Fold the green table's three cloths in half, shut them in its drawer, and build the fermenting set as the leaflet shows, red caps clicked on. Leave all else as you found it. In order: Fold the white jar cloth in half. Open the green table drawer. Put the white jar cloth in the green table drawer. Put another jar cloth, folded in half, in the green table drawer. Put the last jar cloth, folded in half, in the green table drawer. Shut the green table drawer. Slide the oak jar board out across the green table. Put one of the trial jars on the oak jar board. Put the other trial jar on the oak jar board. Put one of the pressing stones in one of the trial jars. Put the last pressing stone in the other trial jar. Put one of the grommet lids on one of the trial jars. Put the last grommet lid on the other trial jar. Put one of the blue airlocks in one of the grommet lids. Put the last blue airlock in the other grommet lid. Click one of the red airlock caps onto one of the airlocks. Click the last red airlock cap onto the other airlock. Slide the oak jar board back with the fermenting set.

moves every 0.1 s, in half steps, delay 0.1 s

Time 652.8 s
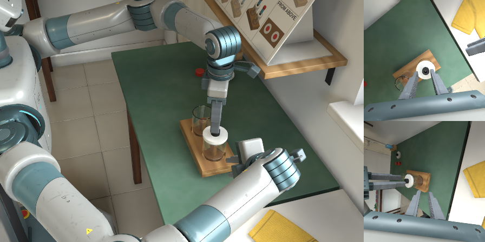C541 R535697428481571568519571432026e476662338 L527696468501600500481500402040e478642535

L467492609499506496500e484492618
L464494613499506496500
L464494613499506496500
L464494613499506498500
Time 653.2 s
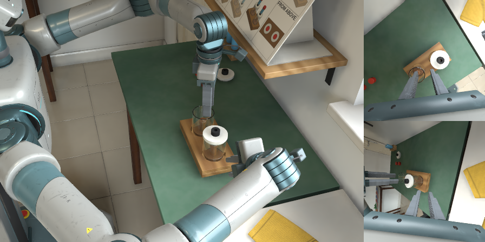C541 R535697428481571568519571432026e476662338 L523695485504600499478500402040e475640554

L464496615499508498500
L466500621497514495500
L468506630498520493500e448518629
L468510638496524491500
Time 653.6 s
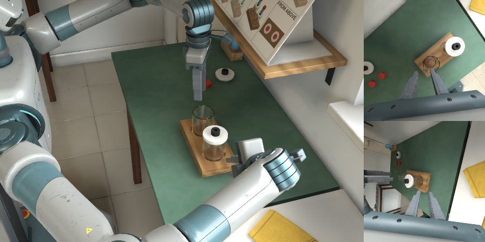C541 R535697428481571568519571432026e476662338 L517695503506600498473499404040e470642574

L467510642496526491500
L467510642494526490500
L469510643495528488500
L469512643495528488500e409538617
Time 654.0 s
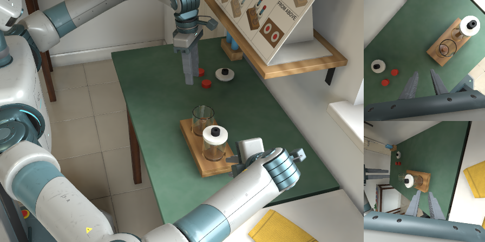C541 R535697428481571568519571432026e476662338 L513697526512599494459499409040e459646596

L467512642497528489500e403540611
L467512642497526489500e397536603
L472512639494526490500
L499516624494528490500
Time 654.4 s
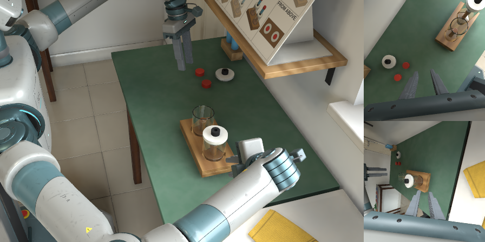C541 R535697428481571568519571432026e475662338 L508699548517598489446500416040e443652615

L530524607492528490500
L554530593492528492500
L567532586492528490500
L569532584492528490500
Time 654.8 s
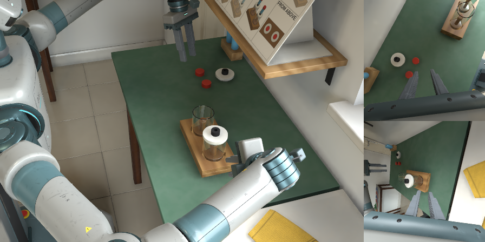C541 R535697428481571568519571432026e476662338 L514703567519596480432499427040e432661624

L572534581492528490500
L583536563496524493500e537524479
L594538543497520495500e558518461
L604540527501514496500
